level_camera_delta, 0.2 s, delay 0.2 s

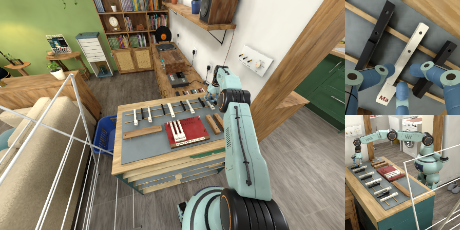R 306 625 722, -2 100 9, 97 0 26, 24, tips 0 -20 147, 17 10 146, -17 10 147. Base. Head -14 49. Camera 687, 0 75 66, 100 0 0

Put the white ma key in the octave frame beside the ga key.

R501523499500500500504t500498500i502501500m498501500 B500500500
